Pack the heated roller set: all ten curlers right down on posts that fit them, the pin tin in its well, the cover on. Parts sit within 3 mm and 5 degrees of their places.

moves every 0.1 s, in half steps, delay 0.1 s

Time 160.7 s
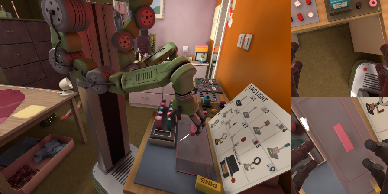C526 R542589359524596516573493432081t518451647i518549646m482549647r482451646e455542378 L565585473539591484454504411126t518574647i518426647m482426647r482574647e475554452

R507508399486486512500
R510506401488486509500e551492456 Le500498500
R507508399488486509500
R507508399488486511500
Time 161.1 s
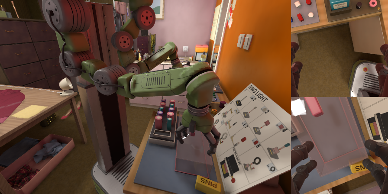C526 R544591334513599509582495443081t518451647i518549646m482549647r482451646e469538366 L565585473539591484454504411126t518574647i518426647m482426647r482574647e475553452

R508510403486486512500
R508526411486486512500
R508542426488486511500
R505546455492490508500
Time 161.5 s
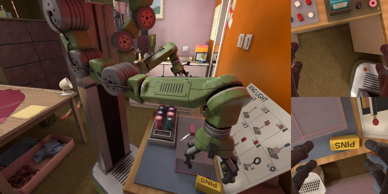C526 R546596316504600503587498451081t518451647i518549646m482549647r482451646e477535357 L565585473539591484454504411126t518574647i518426647m482426647r482574647e475553452

R502542483493494506500
R500526498494496501500
hold
hold
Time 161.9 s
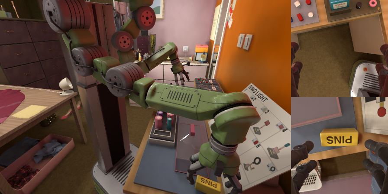C526 R546603311500600500590500456082t518451647i518549646m482549647r482451646e482534354 L565585473539591484454504411126t518574647i518426647m482426647r482574647e475553452

hold
hold
hold
hold
hold
